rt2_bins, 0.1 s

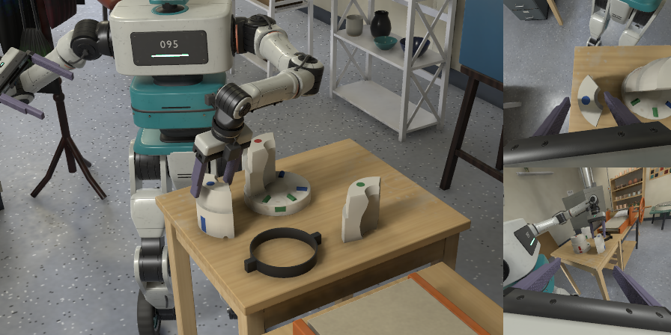R 294 -285 260, 28 90 -34, 82 -41 -41, 128. L 531 128 121, -23 -26 -94, -65 76 -5, 84. Base. Camera 1978 292 998, -87 -4 -50, -2 100 -4

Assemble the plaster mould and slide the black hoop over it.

0 128 128 128 128 128 128 0 128 128 126 128 128 128 168 128 128 128
